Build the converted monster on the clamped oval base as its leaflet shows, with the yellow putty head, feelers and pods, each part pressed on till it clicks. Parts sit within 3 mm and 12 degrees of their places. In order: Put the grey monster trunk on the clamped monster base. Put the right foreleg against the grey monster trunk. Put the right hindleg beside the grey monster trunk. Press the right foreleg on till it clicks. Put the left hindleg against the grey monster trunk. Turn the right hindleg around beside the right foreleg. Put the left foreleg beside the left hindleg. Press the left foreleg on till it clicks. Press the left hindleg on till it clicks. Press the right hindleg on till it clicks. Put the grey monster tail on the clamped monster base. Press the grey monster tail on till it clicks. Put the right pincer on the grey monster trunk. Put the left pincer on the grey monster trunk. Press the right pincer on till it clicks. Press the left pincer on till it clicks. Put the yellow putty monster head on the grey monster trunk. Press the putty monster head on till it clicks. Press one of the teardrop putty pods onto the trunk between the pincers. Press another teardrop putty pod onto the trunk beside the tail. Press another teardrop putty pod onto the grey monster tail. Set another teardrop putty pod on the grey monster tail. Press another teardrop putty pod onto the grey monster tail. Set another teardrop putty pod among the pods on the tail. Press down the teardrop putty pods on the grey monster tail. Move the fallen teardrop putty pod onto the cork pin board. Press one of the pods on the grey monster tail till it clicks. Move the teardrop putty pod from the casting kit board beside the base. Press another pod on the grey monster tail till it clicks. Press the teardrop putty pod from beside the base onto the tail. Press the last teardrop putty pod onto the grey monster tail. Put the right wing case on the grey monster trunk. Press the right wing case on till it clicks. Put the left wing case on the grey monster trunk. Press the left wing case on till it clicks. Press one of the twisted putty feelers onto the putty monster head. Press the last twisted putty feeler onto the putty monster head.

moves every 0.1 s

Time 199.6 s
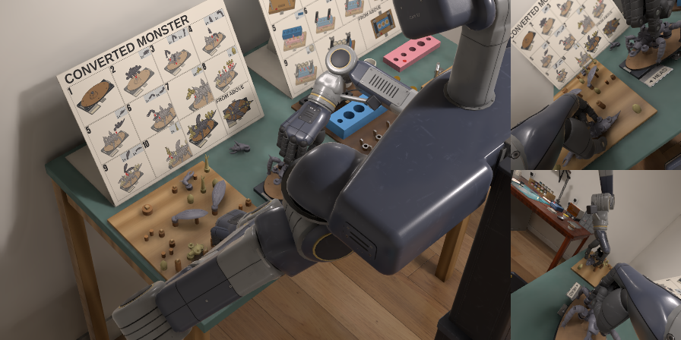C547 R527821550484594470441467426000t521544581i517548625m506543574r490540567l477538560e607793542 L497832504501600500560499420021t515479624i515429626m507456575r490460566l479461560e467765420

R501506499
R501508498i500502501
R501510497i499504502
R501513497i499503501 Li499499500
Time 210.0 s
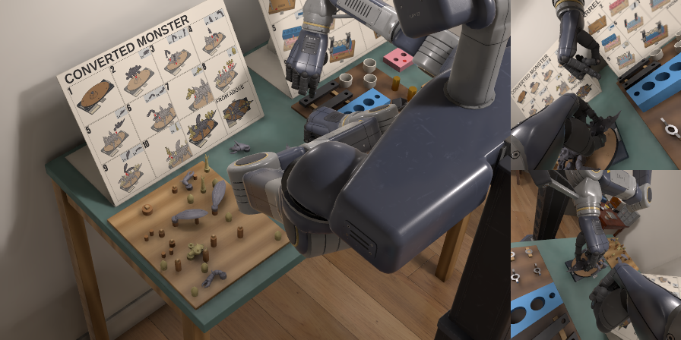C547 R534809596500600500469500405000t521544581i517548625m506543574r490540567l477538560e595763573 L538822569481597515568524430014t515473624i516435625m507455563r490457556l478459551e505770494

hold
L500499499
hold
L500499499501500500500
L500499498501500499500
L500499497502500498500
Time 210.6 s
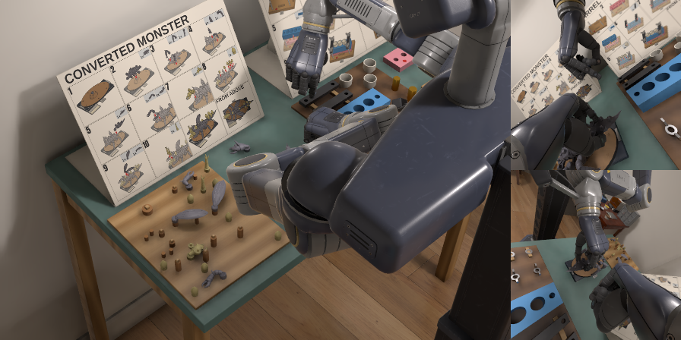C547 R534809596500600500469500405000t521544581i517548625m506543574r490540567l477538560e595763573 L539821569482597516568524431014t515473624i516435625m507455563r490457556l478459551e505770493

L500498496502500498500
Lt502492498
hold
L501501499
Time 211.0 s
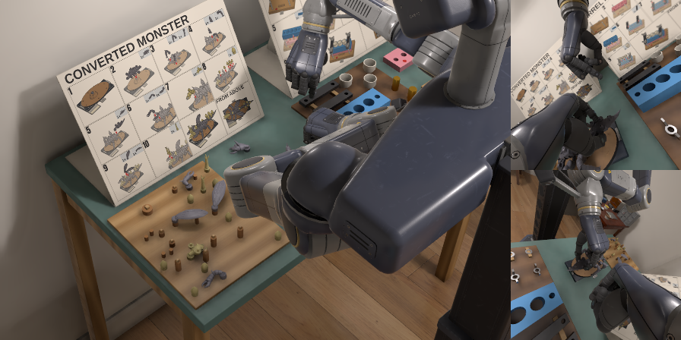C547 R534809596500600500469500405000t521544581i517548625m506543574r490540567l477538560e595763573 L539821569483597517568524431013t516472624i516434625m507455563r490457556l478459551e504771492

L501502499
L500502498
L500502498
L500503499
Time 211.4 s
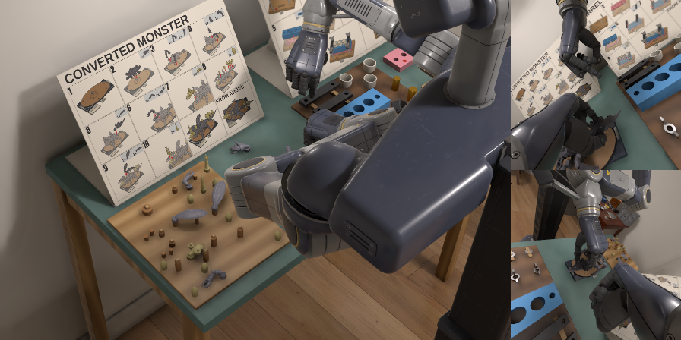C547 R534809596500600500469500405000t521544581i517548625m506543574r490540567l477538560e595763573 L539822569483597517568524431013t517472624i516434625m507455563r490457556l478459551e504771492

L500503499
L500502498t500493499
hold
hold
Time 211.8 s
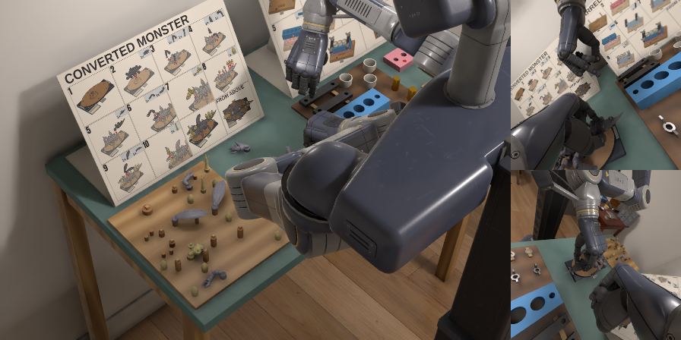C547 R534809596500600500469500405000t521544581i517548625m506543574r490540567l477538560e595763573 L539823569483597517568524431013t516472624i516434625m507455563r490457556l478459551e504772492

Lt501496499i500505499m500500501r500500501
Lt501498499i500503499m500501502r500501502l501500501
L500498499m500501503r500501503l501501502
L500496499m500501503r500501503l501501503
R500499498 L500494498m500500503
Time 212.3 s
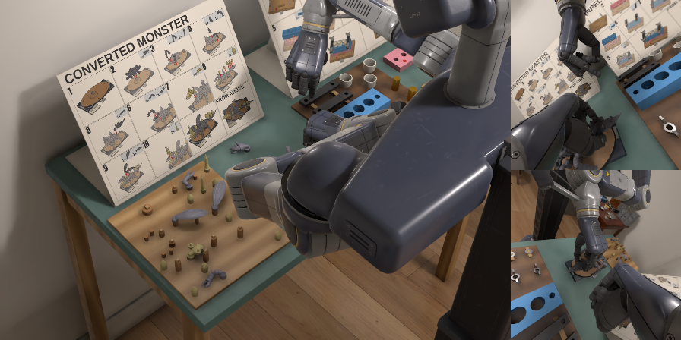C547 R534809596500600500469500405000t521544581i517548625m506543574r490540567l477538560e595763573 L539823569483597517568524431014t516473624i515434625m507456566r490458559l479459553e504772492

L499494498
L499495499
hold
hold
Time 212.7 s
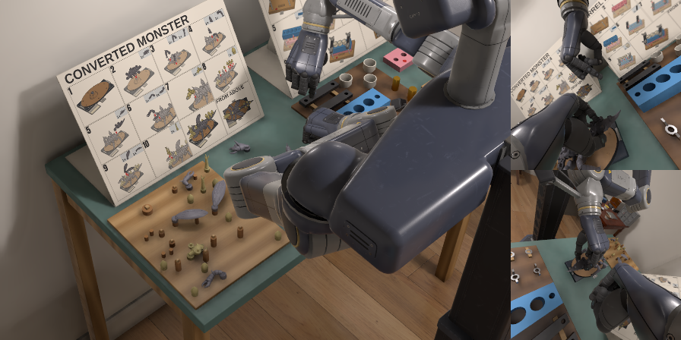C547 R534809596500600500469500405000t521544581i517548625m506543574r490540567l477538560e595763573 L538821569483597517568524431014t516473624i515434625m507456567r490458560l479460554e504771492

hold
L500499498501500499500
L500499498502501499500t499497500r500500501
L500500498502501500500
L500500498502501500500
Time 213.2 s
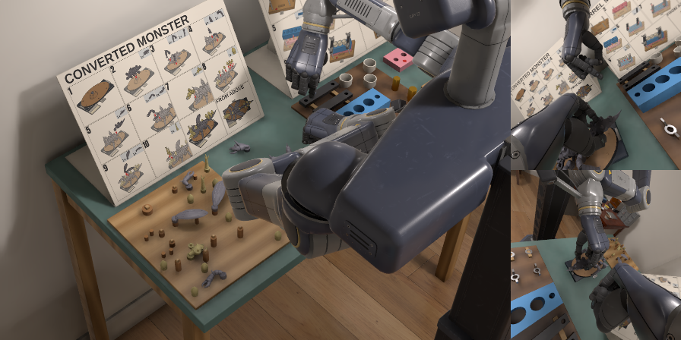C547 R534809596500600500469500405000t521544581i517548625m506543574r490540567l477538560e595763573 L538821569484597519568525431014t516474624i515434625m507456567r490458560l479460554e503772491

L500500498502502500500
L500500498502502500500
L500500498502501500500
L500499498502501500500
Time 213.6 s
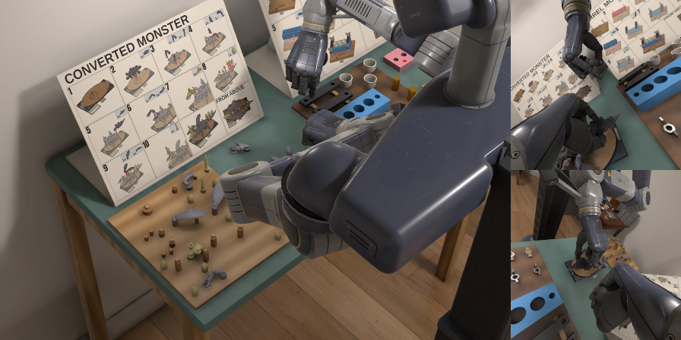C547 R534809596500600500469500405000t521544581i517548625m506543574r490540567l477538560e595763573 L539821568485596522566526430014t515473624i515434625m507456567r490458561l479460555e502773490

hold
L500500499
L500501499
L500502499
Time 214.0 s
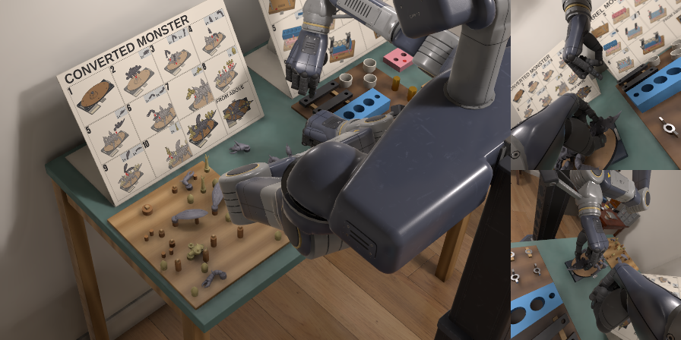C547 R534809596500600500469500405000t521544581i517548625m506543574r490540567l477538560e595763573 L539822568485596523566527430014t515473624i515434625m507456567r490458561l479460555e502773490

L500502499
L500502499
L500502498
L500503498
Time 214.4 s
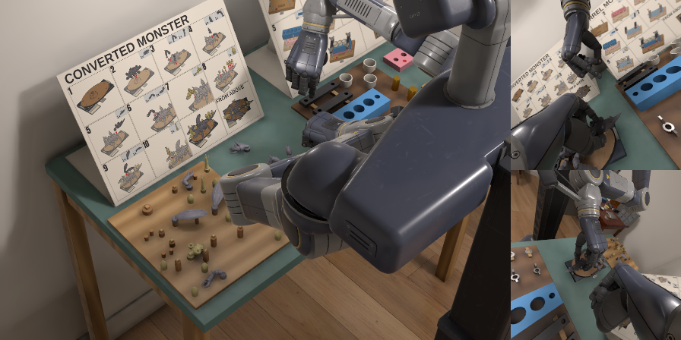C547 R534809596500600500469500405000t521544581i517548625m506543574r490540567l477538560e595763573 L539823568485596523566527430014t515473624i515434625m507456567r490458561l479460555e502773489

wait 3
Lt500498500i500502500
Lt500501500i500501500
Lt500502500i500499500
Lt500503500i500497500
Lt500503500i500497500
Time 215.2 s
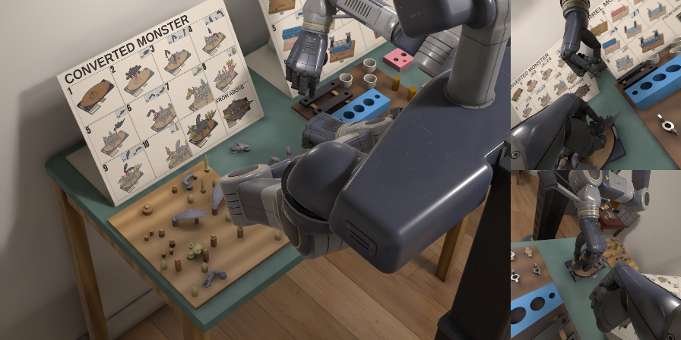C547 R534809596500600500469500405000t521544581i517548625m506543574r490540567l477538560e595763573 L539824568485596523566527430017t515475624i515432625m507456567r490458561l479460555e502773489

hold
Lm500500502r500500502l500500502
Lt500501500i500499500m500501505r500502503l500501503
Li500499500r500502503l500502503
Lr500501503l500501503
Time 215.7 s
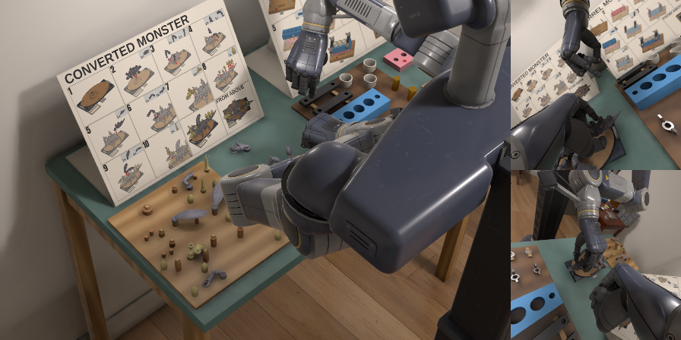C547 R534809596500600500469500405000t521544581i517548625m506543574r490540567l477538560e595763573 L539824568485596523566527430019t515477624i515430625m507457572r490460563l479461557e502774489

L499497499m499500502
L499494498r500500502
L500488498m500500502r500500501
L501481499e496492505
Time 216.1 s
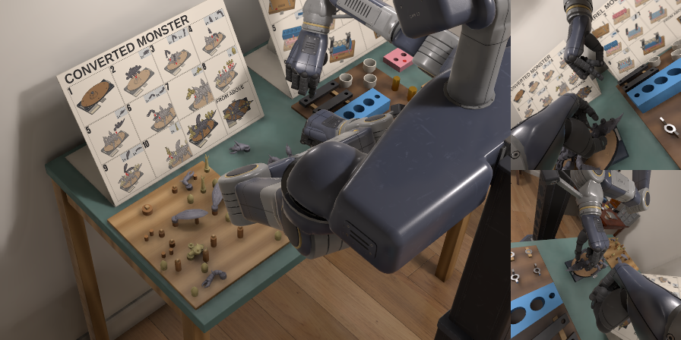C547 R534809596500600500469500405000t521544581i517548625m506543574r490540567l477538560e595763573 L539820568485596523566527430020t515477624i515429625m506457574r490460566l478461559e502773489

R500497495500501501500 L496476494499502500500e489491502
R500494490498505502500 L489474485497504500500e479494493
R500493482496511504500 L479480471494508500500e468498481
R500496472494517506500 L470490458491512500500e457501465
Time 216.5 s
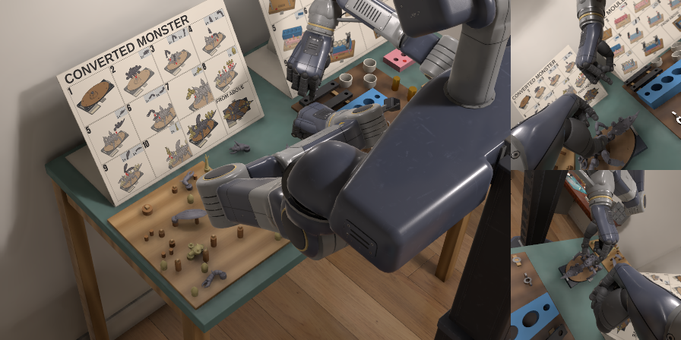C547 R534807590496600496458495409000t521544581i517548625m506543574r490540567l477538560e599767571 L532811560487597518559522423020t515477624i515429625m507457574r490460566l478461559e493770486

R500499464492522507500 L463498450489514499500e452500453
R501500459489525507500 L461500448488515499500e453496446
R501500457487526507500 L462500447488515498500e456490442
R500500458486526506500 L462500447488515498500e460483438
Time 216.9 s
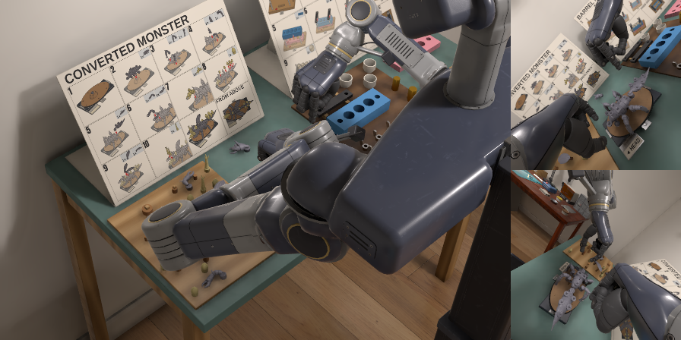C547 R534807575484598485433478429000t521544581i517548625m506543574r490540567l477538560e611784555 L518811540491599506543509410020t515477624i515429625m507457574r490460566l478461559e473769463

R500507466488521504500 L462500448489516497500e465476434
R500521478492513503500 L462500448489516496500e471468431
R500527488496506501500 L461501448488515496500e477461431
R500523495498502500500 L461501449489515496500e485454434
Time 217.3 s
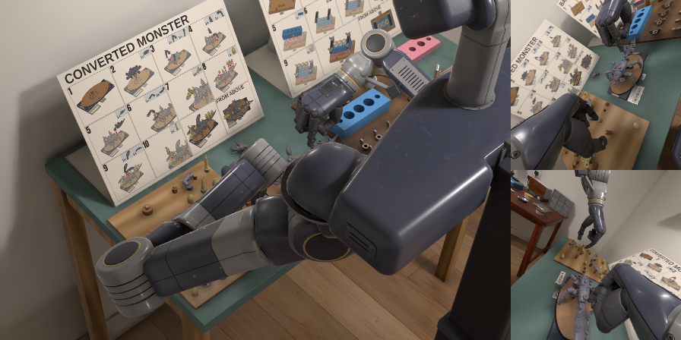C547 R533815564475594477420467450000t521544581i517548625m506543574r490540567l477538560e614794537 L499811514496599489518490402020t515477624i515429625m507457574r490460566l478461559e460756434

R501515500 L462501449490515495500
R501506500 L463502450490515494500
L471511461492511495500
L483526478495506497500
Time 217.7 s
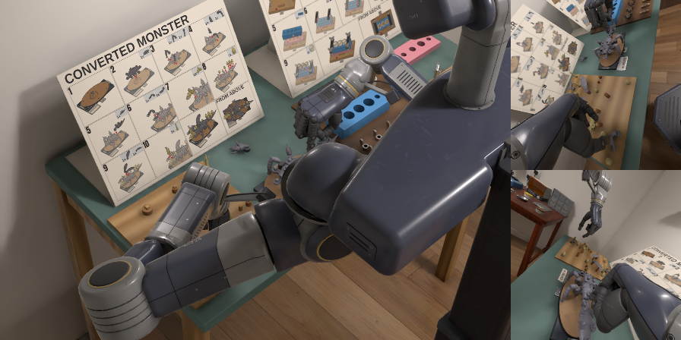C547 R533818564475594477420467450000t521544581i517548625m506543574r490540567l477538560e614795536 L486815495500597478499478403020t515477624i515429625m507457574r490460566l478461559e459737410

L494532491
L499526496
R501500500 L500515497
hold
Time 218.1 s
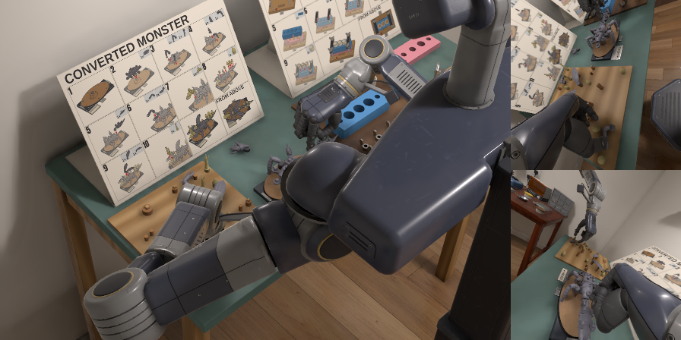C547 R533818564475594477420467450000t521544581i517548625m506543574r490540567l477538560e614795536 L485824493500597476497476403020t515477624i515429625m507457574r490460566l478461559e461742409

hold
hold
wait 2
L501500500
R502500501 L501500501
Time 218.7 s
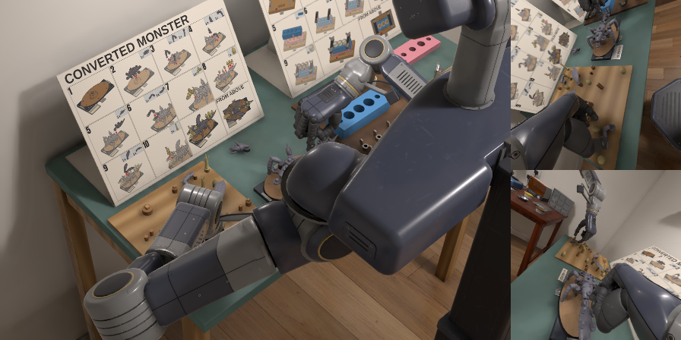C547 R533818564475594477420467450000t521544581i517548625m506543574r490540567l477538560e614795536 L485824493500597476497476403020t515477624i515429625m507457574r490460566l478461559e461742409

hold
hold
hold
R500503499 L502501499t500495500i500505500
R500506499500501500500 L502502499
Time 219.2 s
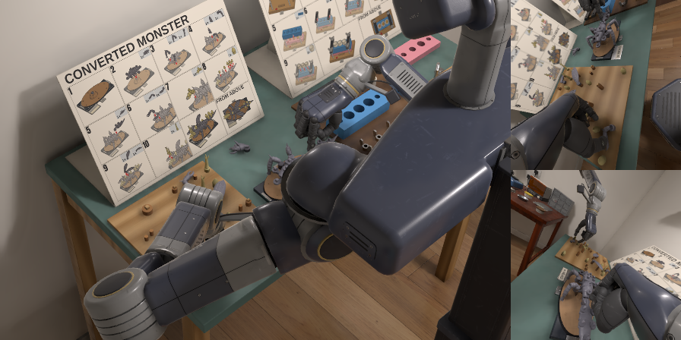C547 R533819564475594477420467450000t521544581i517548625m506543574r490540567l477538560e614795536 L485825493500597476497476403019t515477624i515430625m507457574r490460566l478461559e461743410

R501507499 L502503499t500495500i500505500
R501506499 L501504498t500495500i500505500
R501506499 L501506498t500494499i500506499m500500499
R500507499 L502507498t502479493i503521492m500500498r500499498l501500498
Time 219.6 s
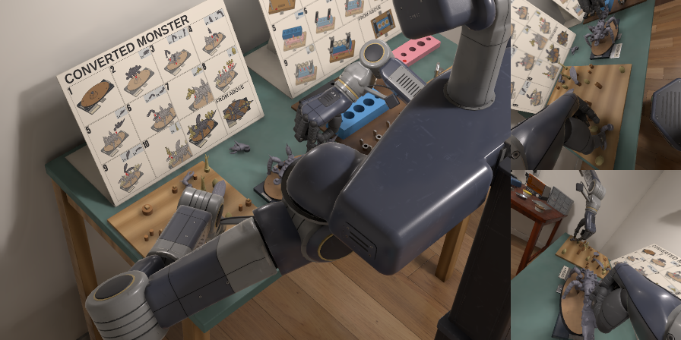C547 R533821564475594477420466451000t521544581i517548625m506543574r490540567l477538560e614795535 L485827493500597476497476403008t515470624i515437625m507457574r490460566l478461559e461744409

R500509499 L502508498t500495499i500506499m499500500r500499500l501500500
R500512499 L500508498t501487495i502513495m500500498r500500498l500500499
R500515499 L500507499t499509503i498490504m500500501r500501501l500500501
R500518499i500501500 L500506499i498489503l500500501
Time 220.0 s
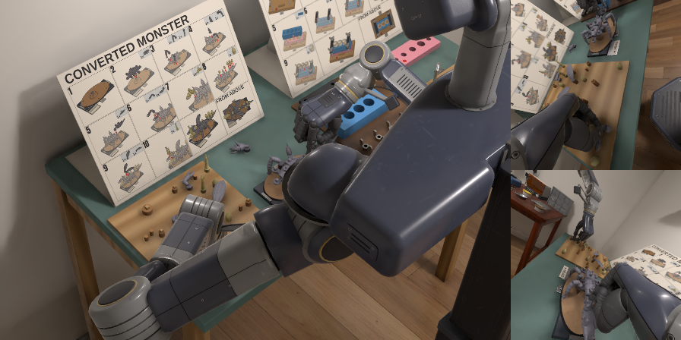C547 R533821564474594477420466451000t521544581i517547624m506543574r490540567l477538560e613795535 L486830492500597477497477403000t516459621i517448622m506457573r490460564l479461558e462746409

R501518498 Lt499511503i498488503
R502517499 Lt500505501
R502517500i499503501 L500500502
R501517501
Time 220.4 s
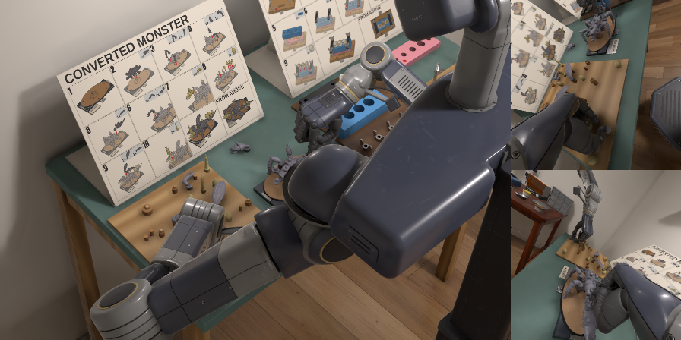C547 R533821564473594477420465451000t521544580i517547624m506543574r490540567l477538560e613795535 L486831491500597477497477403007t515469624i515439625m507457574r490460566l479461559e462747409

R499517501i499503501
R498517501
R498517499
R498517498 Li500497501
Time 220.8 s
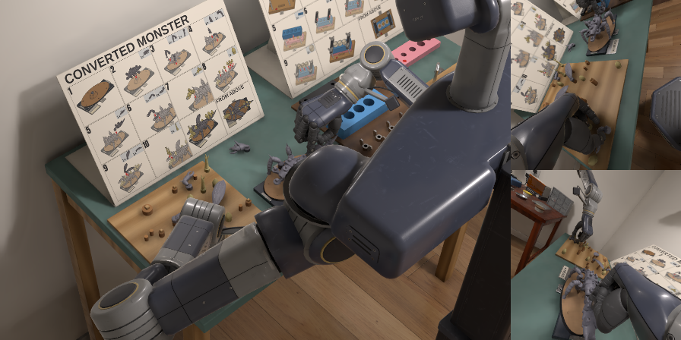C547 R533821564473594477420465451000t521544580i517546624m506543574r490540567l477538560e613795535 L486831491500597477497477403008t515470624i515438625m507457574r490460566l479461559e462747409

hold
Ri499505501 Li499497501
hold
R500517499
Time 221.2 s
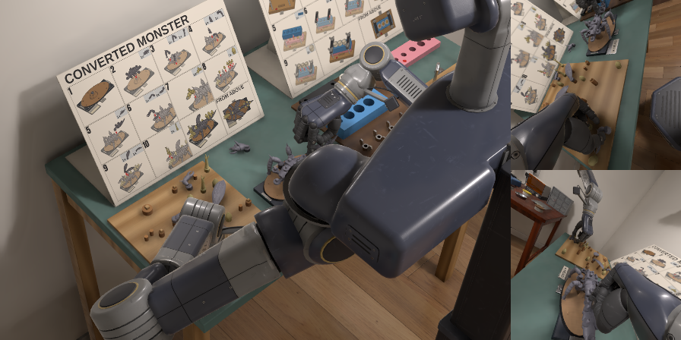C547 R533821564473594477420465451000t521544580i518545624m506543574r490540567l477538560e613795535 L486831491500597477497477403008t515470624i515438625m507457574r490460566l479461559e462747409

R500516499 L500499502i499496501
R500511500 L500492502
R501506500i499506502 L500485501e497489499
R501500500i499506502 L499479500501496501500i500501499e499488493
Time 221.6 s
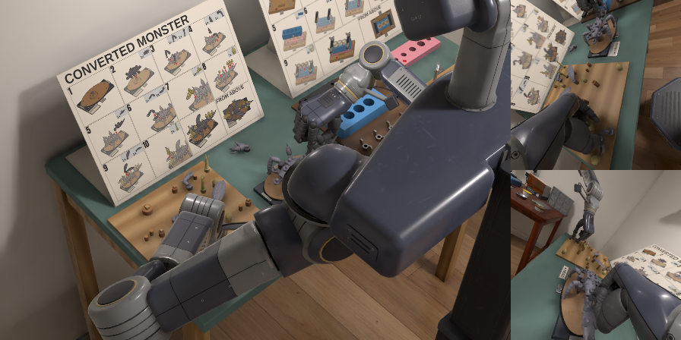C547 R533821564474594477420466451000t521544580i517546624m506543574r490540567l477538560e613795535 L486827492500597476497477403010t515470624i515434626m507457574r490460566l479461559e462744409

R502493500i499507502 L499477498503491502500
R502484499 L499484495505482504500
R503476499501500500500i500501500 L499494493507475505500
R507471502502503497500i500498499 L498499492508471504500
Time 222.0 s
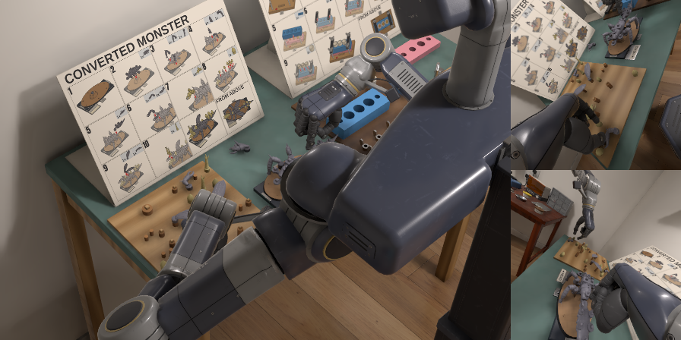C547 R533815564475594478419467451000t521544581i517550625m506543574r490540567l477538560e613795536 L485821491500599484523484404009t515470624i515436625m507457574r490460566l479461559e468749400

R513471507503507494500 L497500493508470504500
R522481513506512489500 L497500494507471503500
R529493518508516485500i500502501e511499499 L498500495507472502500
R528499517508516486500i500502501 L498502495506476501500e522520496
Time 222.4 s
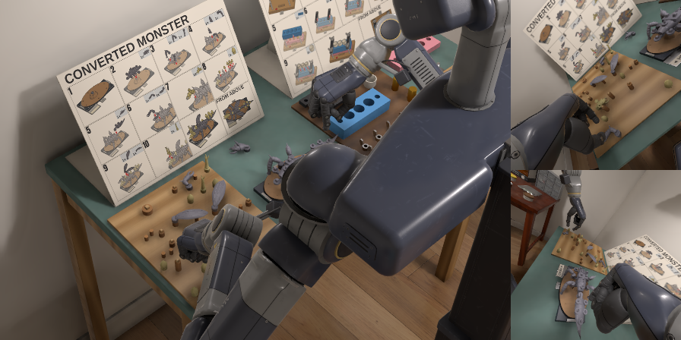C547 R540807569485598487410481461000t521544580i518546624m506543574r490540567l477538560e616794537 L483821488501600494558495419009t515470624i515436625m507457574r490460566l479461559e485766392

R524500515508514489500 L499504496504482501500e506507501
R517503510506510492500 L500509498502490501500e494499504
R511505506504506495500 L500513499e489495505
R506503503502503497500 L500510499500500500500e492495503
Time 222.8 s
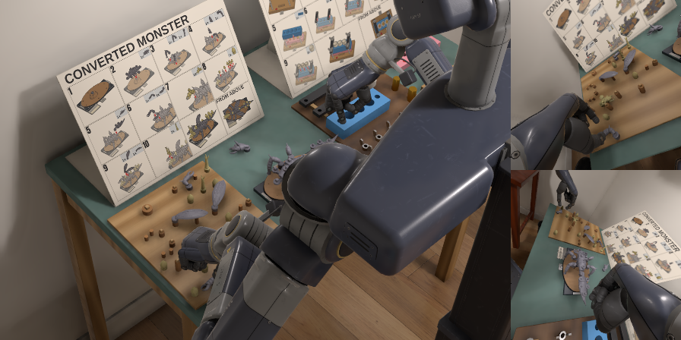C547 R551808575499600499402499478000t521544581i518548625m506543574r490540567l477538560e618795534 L483824487500600500575500434009t515470624i515436625m507457574r490460566l479461559e485766393

hold
R501500499
hold
hold
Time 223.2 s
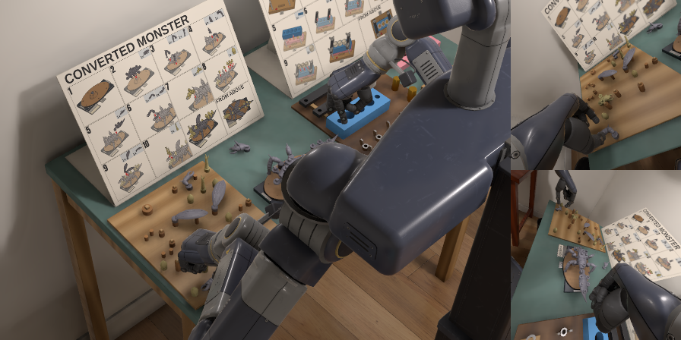C547 R551808576500600500402500479000t521544581i518548625m506543574r490540567l477538560e618795534 L483825487500600500575500434009t515470624i515436625m507457574r490460566l479461559e484766393

hold
L501505498
L501510496
L501512496500499500500
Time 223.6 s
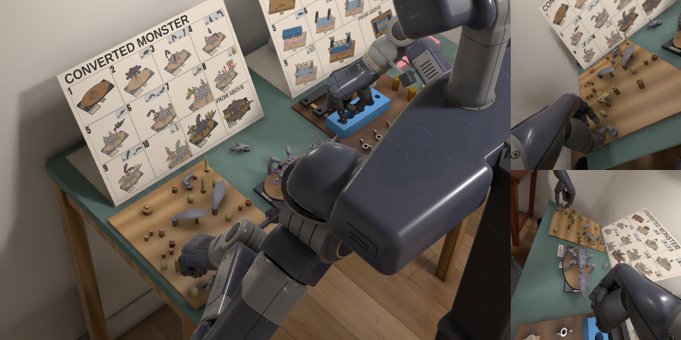C547 R551808576500600500402500479000t521544581i518548625m506543574r490540567l477538560e618795534 L483828486500600500575500434009t515470624i515436625m507457574r490460566l479461559e485766392

L501511498
L501509499
L500506499
L500503499
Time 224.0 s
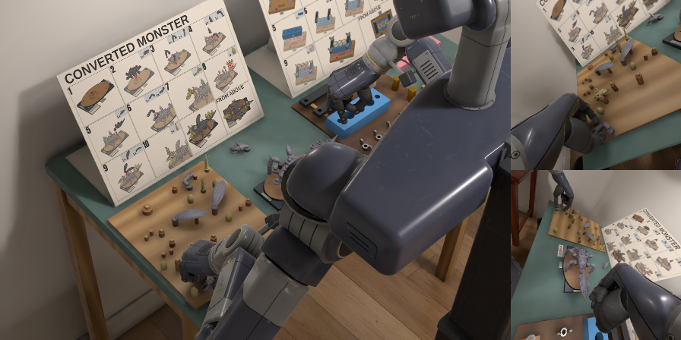C547 R551808576500600500402500479000t521544581i518548625m506543574r490540567l477538560e618795534 L483832486500600500576500435009t515470624i515436625m507457574r490460566l479461559e486767392

hold
hold
Lt500495500i501504500
hold
hold
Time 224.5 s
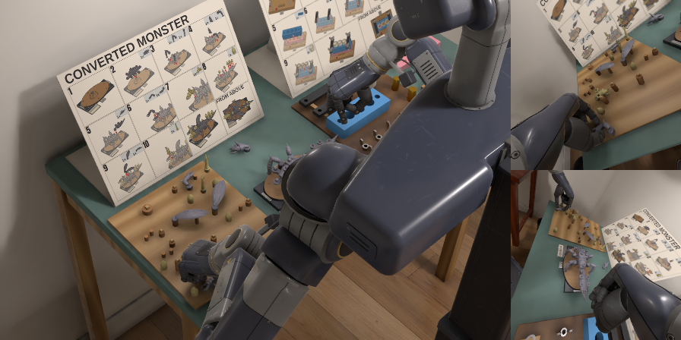C547 R551809576500600500402500479000t521544581i518548625m506543574r490540567l477538560e618795534 L482832486500600500576500435004t515466624i516437626m507457574r490460566l479461559e486767392

Lt500496500i501506500
Lt500496500i500506500
Lt500496500i501506500
Lt500496500i501509499
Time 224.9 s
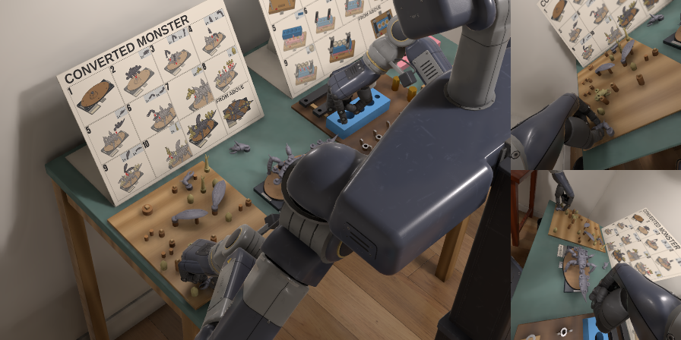C547 R551809576500600500402500479000t521544581i518548625m506543574r490540567l477538560e618795534 L482831486500600500576500435000t515463625i516439627m507457574r490460566l479461559e486767392

Lt500498499i501507498
Lt500495498i501510497m500500498r500499498l500499498
Li501508497m500500497r500500497l501500497
Lm500500497r500500497l501500497
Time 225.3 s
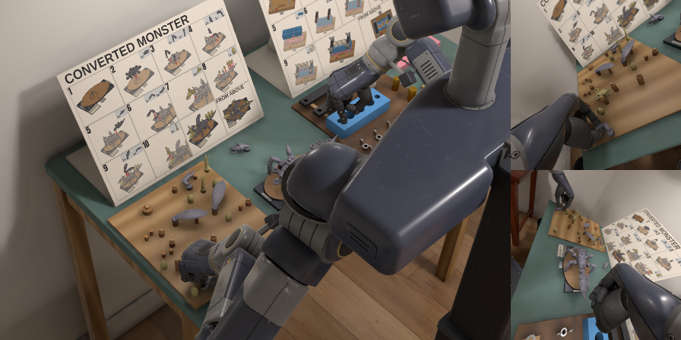C547 R551809576500600500402500479000t521544581i518548625m506543574r490540567l477538560e618795534 L482831486500600500576500435000t515463624i516441626m507457572r490460564l479460558e486767392

Lt501494498m500500497r500500497l500500498
L502500499m500500497r500500497l500500498
L502497499
L501493499m500500497r500499498l500499498
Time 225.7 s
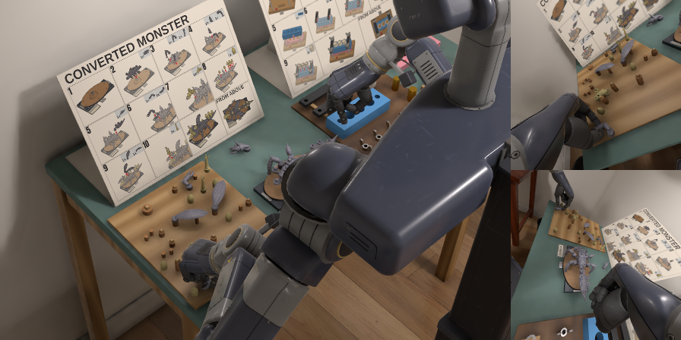C547 R551809576500600500402500479000t521544581i518548625m506543574r490540567l477538560e618795534 L483831486500600500576500435000t515463624i516441626m507457569r490460561l479461555e486767392

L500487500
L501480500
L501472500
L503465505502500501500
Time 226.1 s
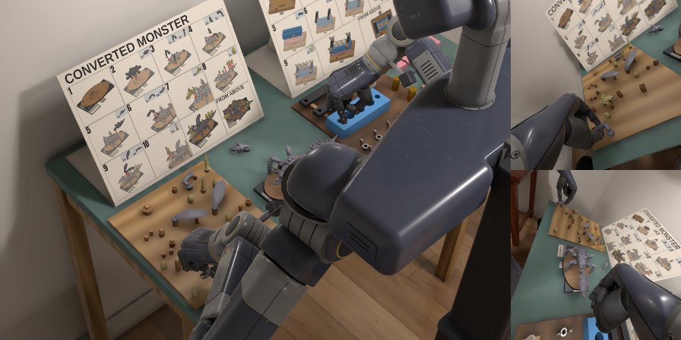C547 R551808576500600500402500479000t521544581i518548625m506543574r490540567l477538560e618795534 L483821486500600500576500435000t515463624i516442626m507457567r490459559l478460554e484765392

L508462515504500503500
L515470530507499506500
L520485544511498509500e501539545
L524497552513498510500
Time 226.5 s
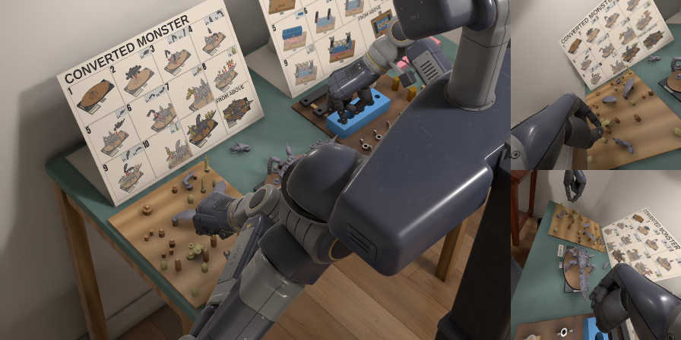C547 R551809576500600500402500479000t521544581i518548625m506543574r490540567l477538560e618795534 L489811502490599513576516437000t516459623i516446625m507457567r490459559l478460554e483775404

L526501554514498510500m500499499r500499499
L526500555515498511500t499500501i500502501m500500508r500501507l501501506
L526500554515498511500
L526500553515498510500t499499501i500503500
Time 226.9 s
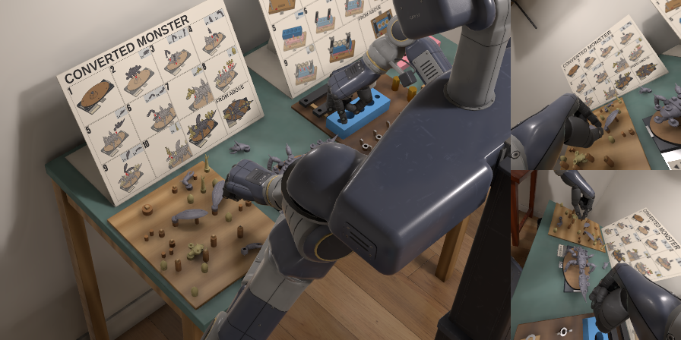C547 R551808576500600500402500479000t521544581i518548625m506543574r490540567l477538560e618795534 L499810527475591532574540445000t515460624i516447626m507457574r490460565l479461559e495791425

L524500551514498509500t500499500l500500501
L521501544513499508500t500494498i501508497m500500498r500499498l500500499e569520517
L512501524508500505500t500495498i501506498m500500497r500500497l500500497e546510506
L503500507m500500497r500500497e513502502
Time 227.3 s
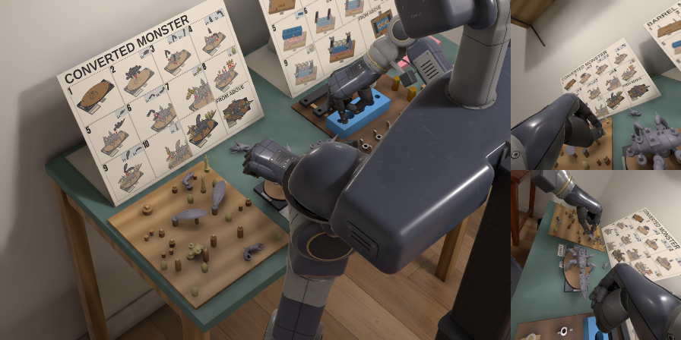C547 R551809576500600500402500479000t521544581i518548625m506543574r490540567l477538560e618795534 L506810542466584543571553453000t515460624i517449625m507457572r490460564l479461558e519800433

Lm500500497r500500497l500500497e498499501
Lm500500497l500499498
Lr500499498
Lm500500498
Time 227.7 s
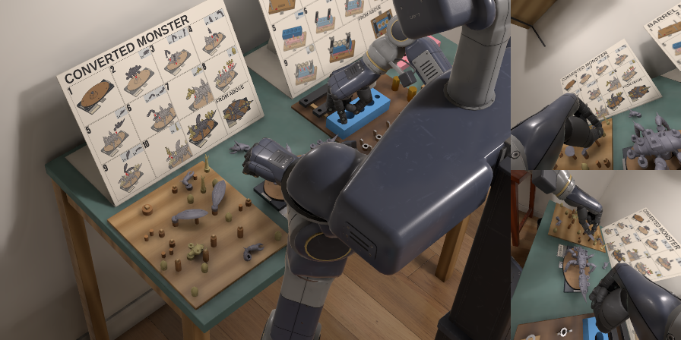C547 R551809576500600500402500479000t521544581i518548625m506543574r490540567l477538560e618795534 L505811542466583544570553453000t515460624i517449625m507457569r490459561l479460555e519800433

L500497497499501500500t501496499i501504499m500500499
L499493492497503498500t500502500i500498500m500500502r500500502l500501501
L497492486495505495500t500508500i499491500m500500505r499500503l500500502
L495494477491509493500t500511500i498488500m499500506r499499503l500500502
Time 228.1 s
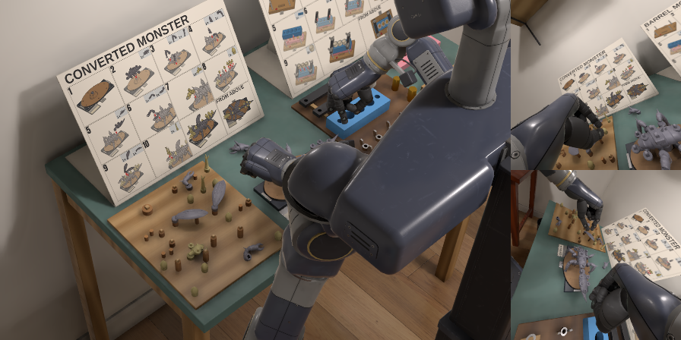C547 R551809576500600500402500479000t521544581i518548625m506543574r490540567l477538560e618795534 L505808538473587541570547446000t515464624i516444625m507457572r490459563l478460557e511798432

L493497469488513490500t500508500r500500502l500500502
L493499462486517487500r500500502
L493500458485519486500l500500501
L493499457486520484500r500501501l501500501
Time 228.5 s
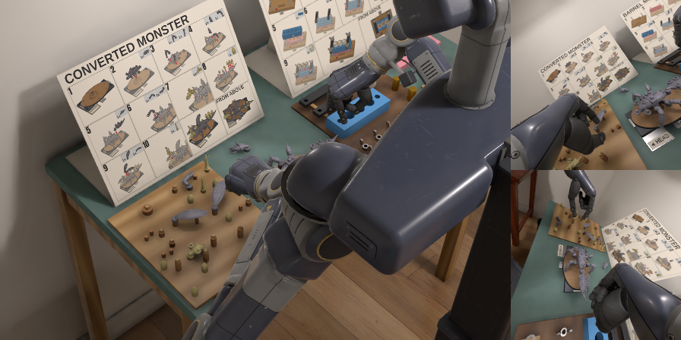C547 R551809576500600500402500479000t521544581i518548625m506543574r490540567l477538560e618795534 L503809522499597525559521422009t515470624i515437626m506456575r490459565l478460558e488786420

L494502458488520483500r500501501
L495511462490518484500
L495521471493514487500l500501501
L497530485497507493500
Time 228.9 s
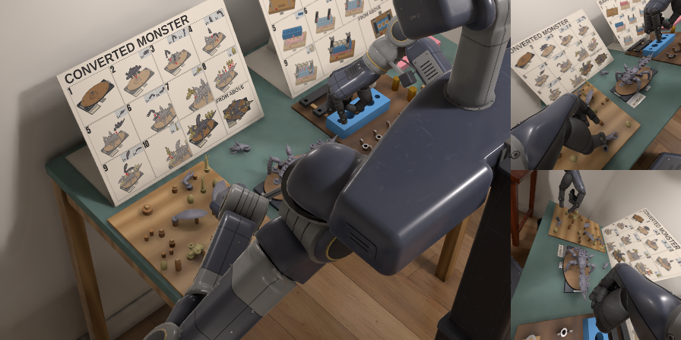C547 R551808576500600500402500479000t521544581i518548625m506543574r490540567l477538560e618795534 L501815507523597510541500409009t515470624i515437626m506456575r490460566l479461559e476766403

L499532496
L503526501
L503516501
L502507500
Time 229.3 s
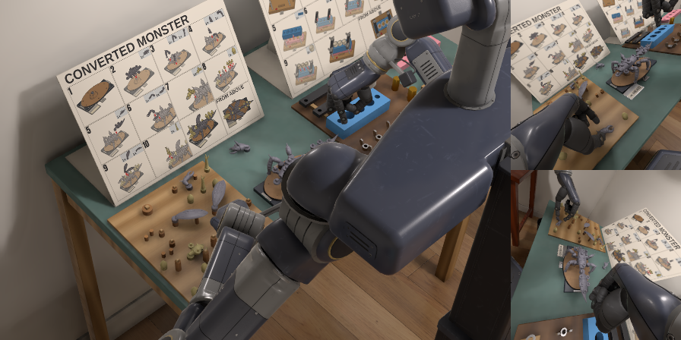C547 R551809576500600500402500479000t521544581i518548625m506543574r490540567l477538560e618795534 L502825507524597510541500409009t515470624i515437626m506456575r490460566l478461560e479768402

hold
hold
L501504501500499499500
L502509502500498499500
